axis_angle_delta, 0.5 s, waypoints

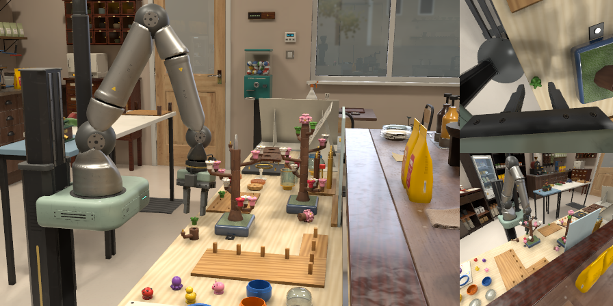R 325 53 44, -3 -13 -99, 97 -23 0, 44. Camera 740 -1422 526, -20 96 -19, 98 20 0

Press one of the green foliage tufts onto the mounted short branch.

position: 0.0 0.1 -2.6
